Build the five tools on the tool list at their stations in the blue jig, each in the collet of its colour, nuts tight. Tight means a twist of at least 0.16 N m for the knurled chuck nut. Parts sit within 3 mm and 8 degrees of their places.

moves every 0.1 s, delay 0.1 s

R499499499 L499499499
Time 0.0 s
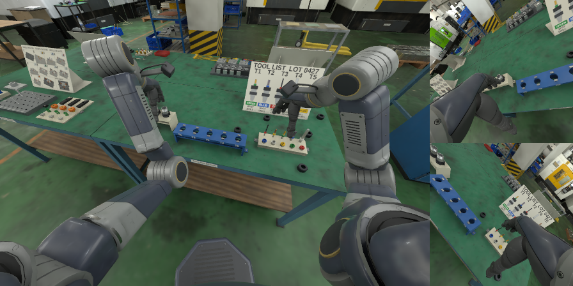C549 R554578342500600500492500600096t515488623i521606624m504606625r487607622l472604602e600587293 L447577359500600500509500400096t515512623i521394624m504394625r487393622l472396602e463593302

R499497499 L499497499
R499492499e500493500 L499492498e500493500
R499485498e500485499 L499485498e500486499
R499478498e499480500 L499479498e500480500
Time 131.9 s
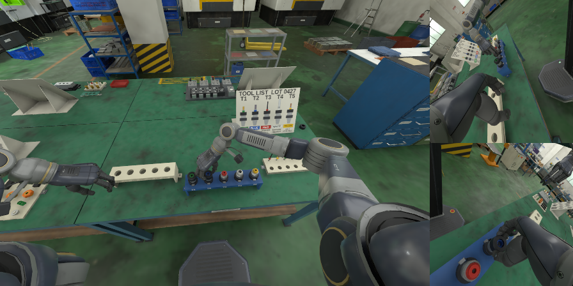C549 R490647330501600500408501460034t515523624i525571626m506572626r490541557l479541552e579585311 L398620301500600500406500467040t515481624i524426625m507426625r490460566l479461560e381595225

R503500499500541501500i498489497m500490497
R502501499501538500500t501518496r499502499e515516482
R502500499501539499500t501519495m500489497e507532477
R502500499500540499500t502521494i498488497
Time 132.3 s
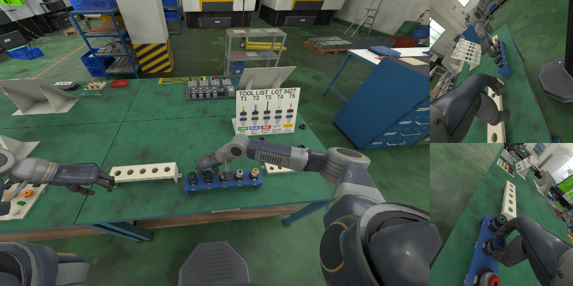C549 R490647330500600499403500523034t515522624i524570625m506572625r490542556l478541551e590587304 L398620301500600500406500467040t515481624i524426625m507426625r490460566l479461560e381595225

R502500499500541500500t502523493i498487497m500488496
R502500499501546500500
R501500499501551499500
R501500499500555499500t502523494
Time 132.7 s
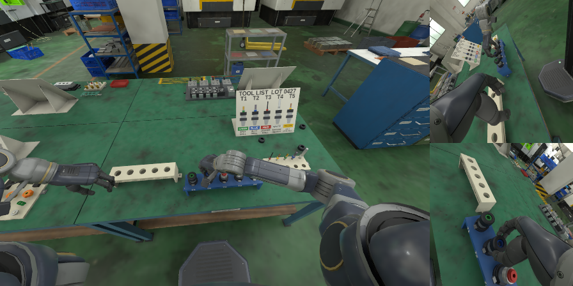C549 R490647330499600499438500579034t515523624i524571626m507572625r490543556l478541551e586603295 L398620301500600500406500467040t515481624i524426625m507426625r490460566l479461560e381595225

R501500499500556499500e447526500
R502500499500556499500
R502500499500550499500e448508507
R501499498500529499500t502522494i498489497m499489497
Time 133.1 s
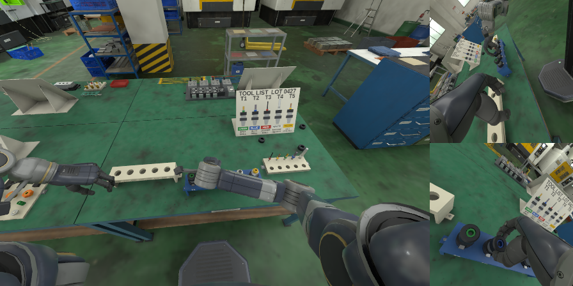C549 R490647330499600500518501598034t515522624i524570626m507572625r490543556l478541551e564616293 L398620301500600500406500467040t515481624i524426625m507426625r490460566l479461560e381595225

R502499498501509499500
hold
R502499498
hold
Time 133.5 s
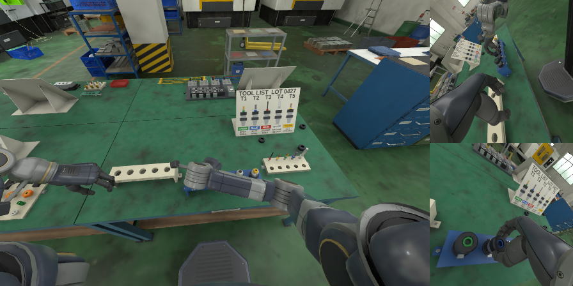C549 R490647330500600501534499594034t516522624i524570625m506572625r490543556l478541551e557616294 L398620301500600500406500467040t515481624i524426625m507426625r490460566l479461560e381595225

Rt501516496i499491498m500492498
R501500499499499500500t500506499i500497499m500497499
Rt500499500i500501500m500501500
R502499499500498500500t500498500i500502500m500502500
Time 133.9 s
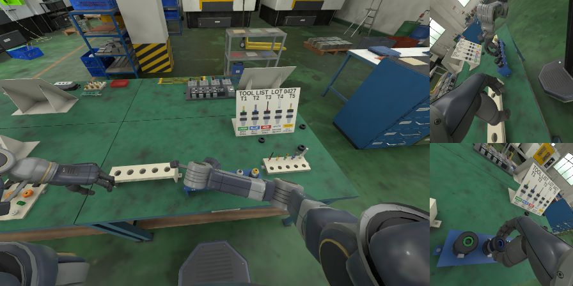C549 R490647330500600500533500594035t516521624i525571625m507572625r490543556l478541551e557616294 L398620301500600500406500467040t515481624i524426625m507426625r490460566l479461560e381595225

R502499499500494500500t500497500i500503500m500503500
R502500499500477500500t500496500i500504500m500504500
R501500499500457500500t499496500i499505500m500503500r500500503l500499502e543494494
R502499499500448501500t499498500i499503500r500499504l500498505e553485497
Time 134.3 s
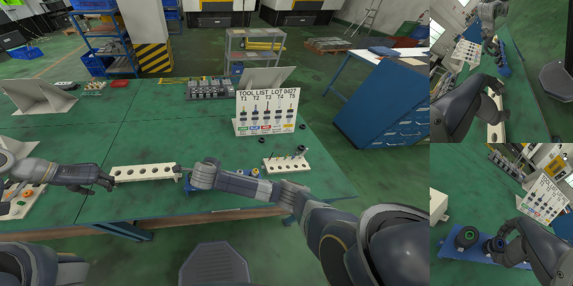C549 R490647330500600500508500600043t516518624i525575626m507576625r490543556l478541551e561616293 L398620301500600500406500467040t515481624i524426625m507426625r490460566l479461560e381595225

R502499499500446501500r500498507l500499504
R501500498500445501500r500499504e547468506
R501499498500447501500r500501503l500500502
R501499500499452501500r500500502
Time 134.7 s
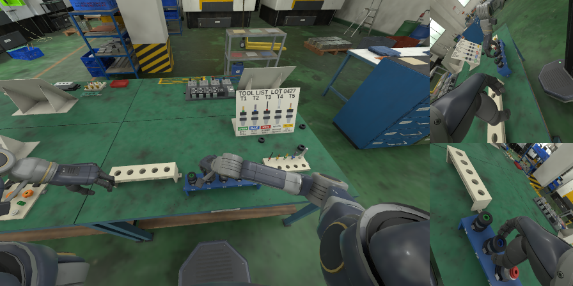C549 R490647330501600500432501573046t515516624i524577625m507577625r490541562l478540556e583606294 L398620301500600500406500467040t515481624i524426625m507426625r490460566l479461560e381595225

R501499500499457501500r500500502
R501498501500460501500l501500502
R501498501500461501500r500500502
R500498500500461501500
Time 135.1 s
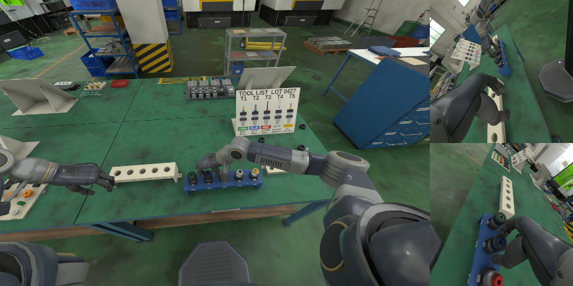C549 R491647330501600500401501516046t515516624i524577625m507577625r490541564l478540558e590590302 L398620301500600500406500467040t515481624i524426625m507426625r490460566l479461560e381595225

R500499500499459501500r500499501l500500501
R500499500499453501500l500499501
R500499500500448501500
R499499500500446501500e451488525
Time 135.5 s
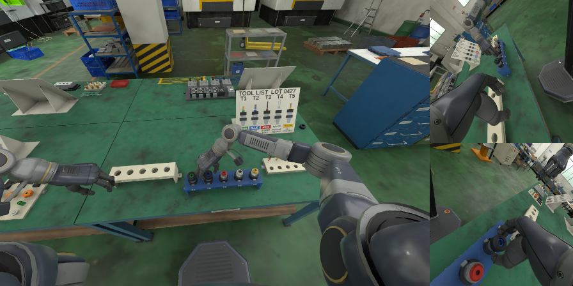C549 R491647330500600499413500451046t515516624i524577626m507577626r490540566l478539559e580588309 L398620300500600500406500467040t515481624i524426625m507426625r490460566l479461560e381595225

R499499499500445500500
R500499499501445500500
R500500499501445500500e443483513
R501500499501444500500
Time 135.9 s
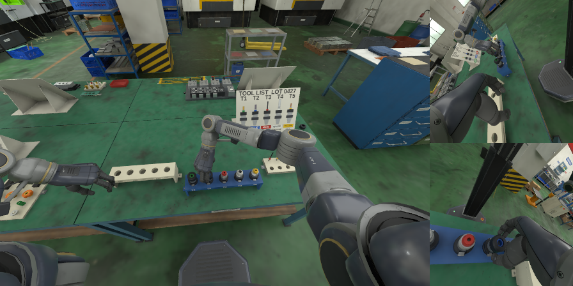C549 R490647330500600500479500402046t515516624i524577625m507577626r490540566l478539560e559583318 L398620300500600500406500467040t515481624i524426625m507426625r490460566l479461560e381595224

R501499499500451499500
R501499499500473499500
R502500500
hold
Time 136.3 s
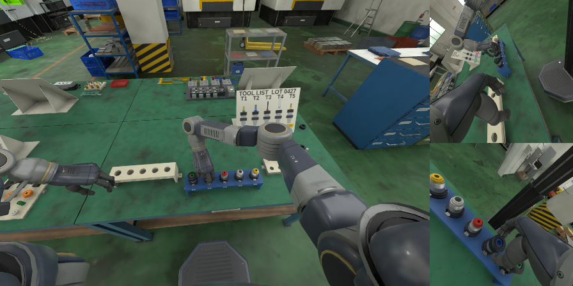C549 R490646330500600499535499406046t515516624i524577625m507577626r490540566l478539560e542578320 L398620300500600500406500467040t515481624i524426625m507426625r490460566l479461560e382595225

R502500499501500500500
hold
hold
Rt500505500i500495500m500495500
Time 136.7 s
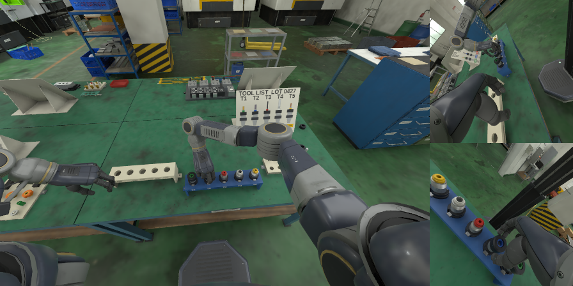C549 R490647330500600500535500406046t515516624i524577625m507577626r490540566l478539560e541578320 L398620300500600500406500467040t515481624i524426625m507426625r490460566l479461560e381595225

hold
Rt500505500i500495500m500495500
Rt500505500i500499500m500499500
Rt500501500
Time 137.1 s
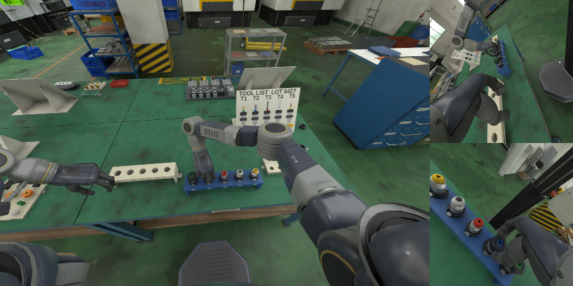C549 R490647330500600500535500406038t515521625i524573626m506574626r490540566l478539560e541578320 L398620300500600500406500467040t515481624i524426625m507426625r490460566l479461560e381595225

Rt501512498i499493499m500493498r500500499l501500499
Rt503528491i498484496m499484494r500500497l501501498
Rt505541483i498477493m499477491l501501497
R501500499500507500500t504538485m499479492r500500497e504498500
R502500499500528500500t503536486i498479494r500500497l501500498
R502500499500547500500t502531489i497482495m499482494l500500498e539511498
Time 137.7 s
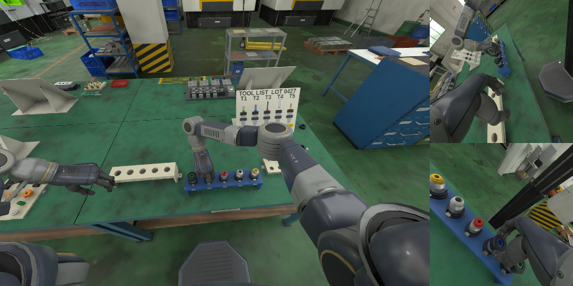C549 R490647330500600500530500405033t516524624i524572625m506572625r490540563l479540557e542578320 L398620300500600500406500467040t515481624i524426625m507426625r490460566l479461560e381595225

R502500499500554500500t502523493i498487497m500487496r500500497l500500498
R502500499500555500500t502522493l500500498e554516488
R502500500500556500500r500501497l500501498
R502500500501555500500t503521494i498488497l500501498e553513478
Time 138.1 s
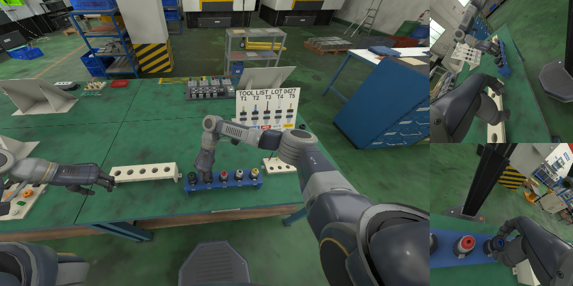C549 R490647330501600500455500411034t514523624i524572625m507573625r490540560l479540554e562583317 L398620300500600500406500467040t515481624i524426625m507426625r490460566l479461560e381595225

R502500500501554500500t503522494m499487496r500501498l500501498
R502500499501552501500t503523493i498487497m499486496r500501498l500501498e541505477
R502500499501546501500t503524493
R502500499500540500500t503525493i498486497r500501499e521507483
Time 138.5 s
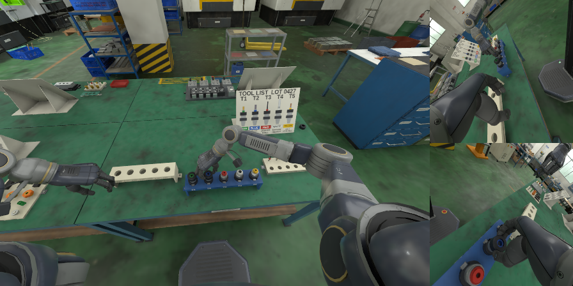C549 R490647330501600500404501473034t515523624i524571625m507572625r490541557l478541552e583588307 L398620301500600500406500467040t515481624i524426625m507426625r490460566l479461560e381595225

R502500499500538500500t503526492m499485495r500501499e512515483
R502500499500539500500
R502500499500539500500
R501500499500542499500t503525493r499501500
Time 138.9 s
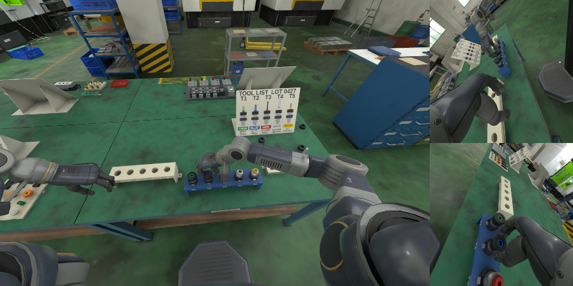C549 R490647330500600499406500533034t515523624i524572625m506572625r490542556l478542551e590593300 L398620301500600500406500467040t515481624i524426625m507426625r490460566l479461560e381595225

R501500499500548499500
R501500499501552500500
R501500499501555499500t503524493i498487497m500487496
R501500500500556499500e445525500
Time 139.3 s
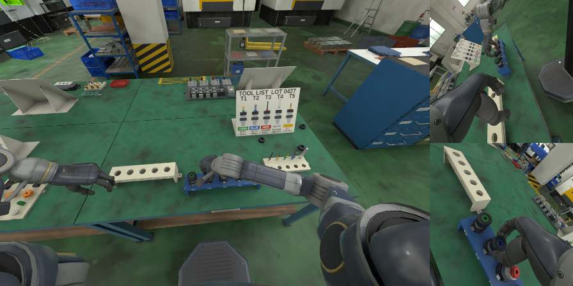C549 R490647330499600500450500587034t515523624i524571625m506572625r489543556l478542551e581609292 L398620301500600500406500467040t515481624i524426625m507426625r490460566l479461560e381595225

R501500500500556499500
R501500499500547499500e452506507
R502500498500525499500t503523493i498488497m499488496
Rt502521495i499489498m499489497
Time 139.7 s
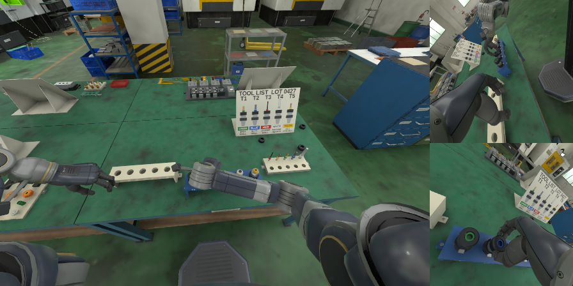C549 R490647330499600500528500596034t515522624i524571625m507572625r489543556l478542551e558617293 L398620301500600500406500467040t515481624i524426625m507426625r490460566l479461560e381595225

Rt502516496i499492498m500492497r500500499
Rt501518496i499491498m500491498
Rt500511498i499494499m500495499
R501500499500499500500t500502500i500499500m499499500r500500501
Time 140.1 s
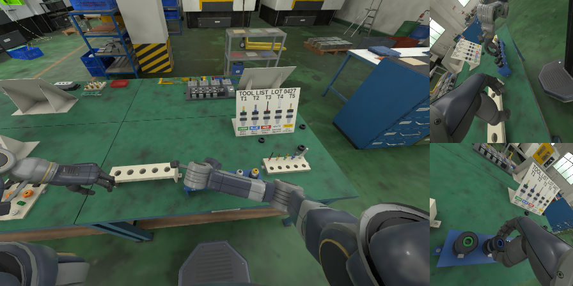C549 R490647330500600500534500594035t516522624i524571625m507572625r490543556l478542551e556617293 L398620301500600500406500467040t515481624i524426625m507426625r490460566l479461560e381595225

R501500499500498500500t500499500i500501500m499501500
R501500498500498500500t500498500i500503500m500502500
R501500499500490500500t500497500i500504500m500504500
R502500499500470500500t499496500i499504500m500505500r500500501l500499501e530497496
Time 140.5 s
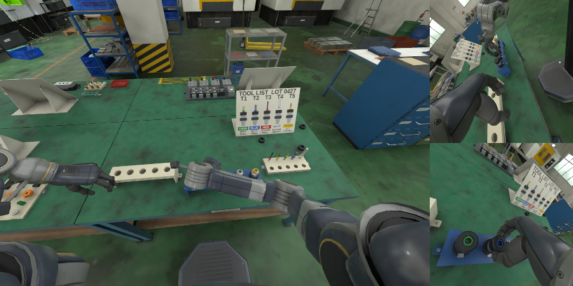C549 R490647330500600500532500595039t516520625i524573626m506573626r490543557l478542551e557617293 L398620301500600500406500467040t515481624i524426625m507426625r490460566l479461560e381595225

R502500499500453500500m500503500r500500503
R502499499500447500500r500500504l501498505e552484496
R502499499500445500500t499500500r500498506l501499504
R502499499499446501500r500499504e545466510
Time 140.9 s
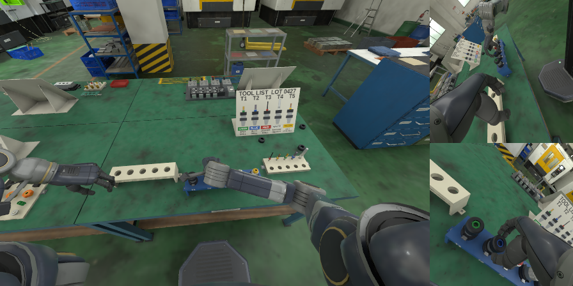C549 R490647330500600500472500596046t515516625i523577626m506577626r490543559l478540553e574613291 L398620301500600500406500467040t515481624i524426625m507426625r490460566l479461560e381595225

R501499499499448501500l501499503
R501499500500454501500r500500502l501499503
R501499500500459501500
R501498500500460501500l500500502
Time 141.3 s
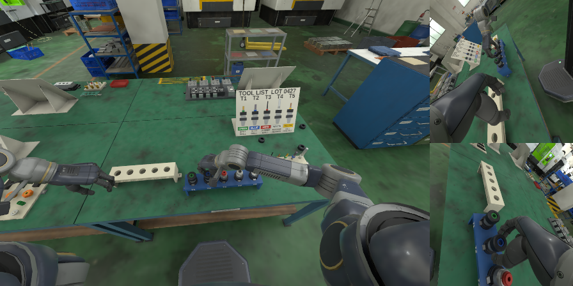C549 R490647330501600500412501548046t515517625i523577626m506577626r490541564l479539557e589597298 L398620301500600500406500467040t515481624i524426625m507426625r490460566l479461560e381595225

R500498501499461501500r500499501
R500498501499461501500
R500498500500457501500r500499501
R500499499500451501500
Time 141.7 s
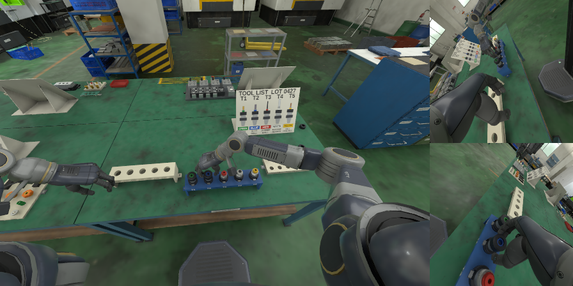C549 R491647330501600500401501490046t515517625i523577626m506577626r490541565l479539559e586589305 L398620301500600500406500467040t515481624i524426625m507426625r490460566l479461560e381595225

R500500500500447501500e456491525
R499500500500445500500
R499499500500445500500
R500499499500445500500e443483517
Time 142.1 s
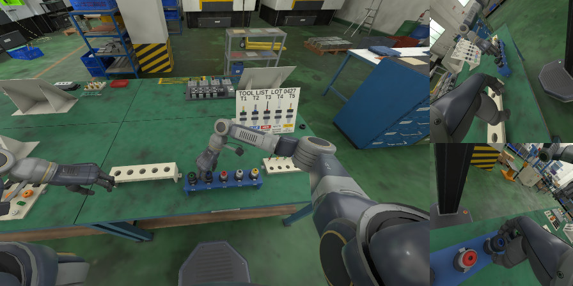C549 R490647330500600500438500422046t515517625i523577626m506577626r490540566l479539559e568586315 L398620300500600500406500467040t515481624i524426625m507426625r490460566l479461560e381595225

R501499499500445500500
R501499499501445500500
R501500499501457499500e460487502
R501500499501480499500
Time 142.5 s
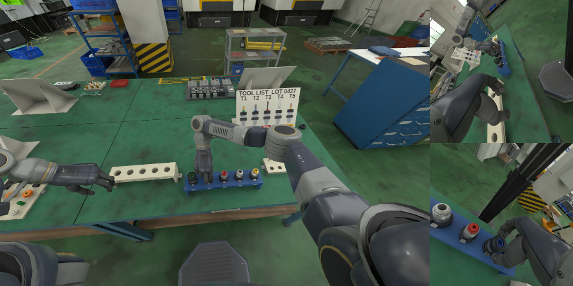C549 R490647330499600499517500401046t515517625i523577626m506577626r490540566l479539559e546579319 L398620300500600500406500467040t515481624i524426625m507426625r490460566l479461560e381595224

R502499500
hold
R502500500500500500500
R501500499
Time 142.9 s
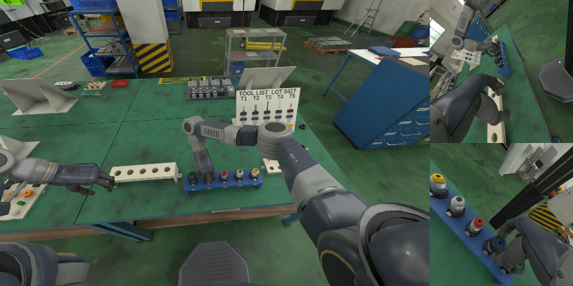C549 R490647330500600500534500406046t515517625i523577626m506577626r490540566l479539559e541577320 L398620300500600500406500467040t515481624i524426625m507426625r490460566l479461560e381595225

hold
hold
Rt500505500i500495500m500495500
Rm500494500
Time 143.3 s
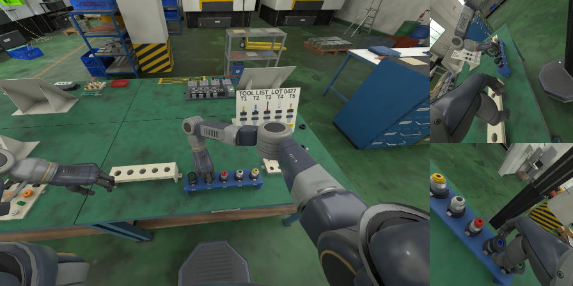C549 R490647330500600500534500406046t515517625i523577626m506577626r490540566l479539559e541577320 L398620300500600500406500467040t515481624i524426625m507426625r490460566l479461560e381595225

Rt500505500i500494500m500494500
Rt500505500i500499500m500499500
Rt501507498i500495499m500495498
Rt502524493i499488497m500488495r500500498l500501498
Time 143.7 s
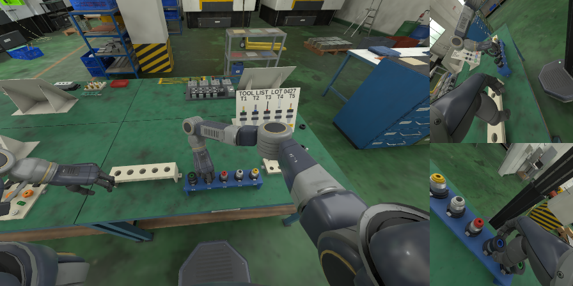C549 R490647330500600500534500406037t515522625i524574626m506573626r490540566l479539559e541577320 L398620300500600500406500467040t515481624i524426625m507426625r490460566l479461560e381595225

R501500499500504500500t504537486i498480494m500480492r500500497l501500497
R502500499501523500500t504537485i498479494l501501497
R502499499501544500500t504536486m499480493r500500497l501501497e537511498
R503499499500554500500t505535487m499481493r500500497
R503500499500556501500t505533488i497482495m499482494l500500498e553516490
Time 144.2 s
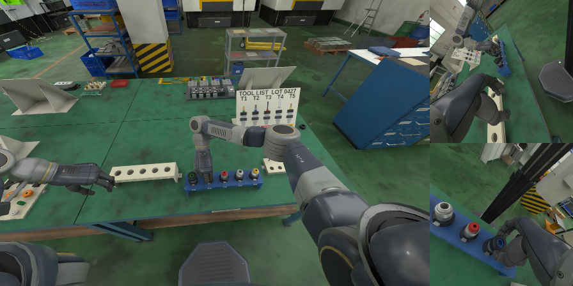C549 R491647330501600500500500400033t514524624i525572625m507572625r490540563l479540556e550580319 L398620300500600500406500467040t515481624i524426625m507426625r490460566l479461560e382595225

R502500499500556501500t504529490i497484496m500484495r500500497l500500498
R502500499500555500500t504525492i497486497m500486496l500500498e553514479
R502500499500554500500t504523493i498487497m500487496r500501497l500501498
R502500499500553500500t504520494i498488497m499488496l500501498e543507476
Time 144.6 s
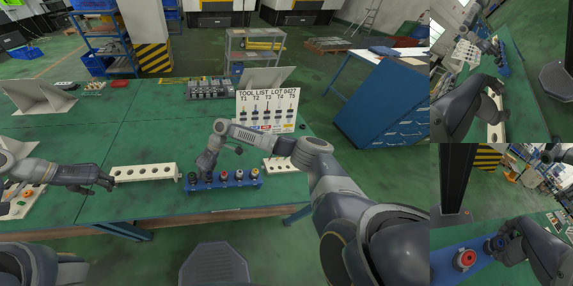C549 R490647330501600500425500434034t514524624i524572625m506572625r490540559l479540553e573587313 L398620300500600500406500467040t515481624i524426625m507426625r490460566l479461560e381595225

R502500499501548501500t503519495r500501498
R502500498501543501500m499489497r500501499l500501499e524506481
R502500498500540500500t502522494i499487497m500488496r500501499e514515481
R502500499500539500500t503525493i499485497m500486496r500501499
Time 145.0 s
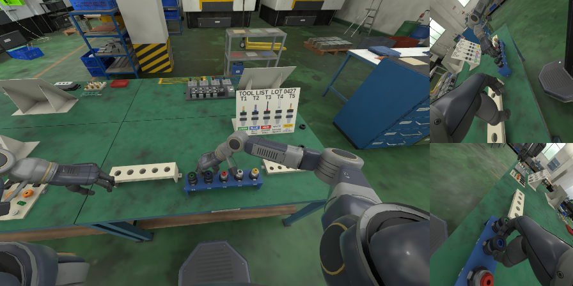C549 R490647330500600500400500502034t515523624i523572625m505572625r490541557l478541551e588590303 L398620301500600500406500467040t515481624i524426625m507426625r490460566l479461560e381595225

R502500499500540500500t503528491i498484496m500485495r500501499
R501500498501542499500r499501499
R501500498501547499500
R501500499500551500500
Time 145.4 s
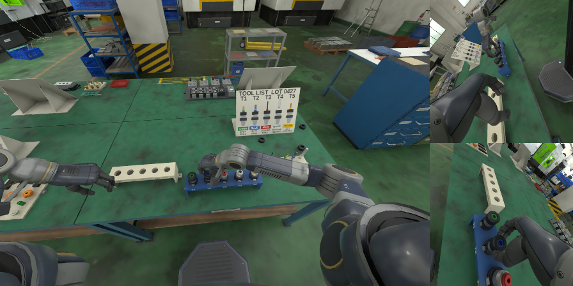C549 R490647330500600499420500560034t515523624i524572625m506572625r490542556l478542551e588600296 L398620301500600500406500467040t515481624i524426625m507426625r490460566l479461560e381595225

R501500499500554500500
R501499499500556499500t503527492m500486496r500501500e446524500
R501500500500556498500
R501500499501548499500t503525493i499486497m500487496
